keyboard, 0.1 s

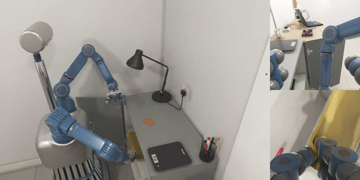R -53 1285 1040, 47 70 54, 47 -72 52, 0, tips 0 -9 117, 16 9 120, -15 9 120. L -158 792 1105, 21 8 -97, -98 0 -21, 82, tips 0 53 116, 15 -51 117, -15 -51 117. Camera 1760, -2 53 85, 100 4 0

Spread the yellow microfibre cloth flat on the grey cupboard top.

R> a4 r10 s11 e1 j1
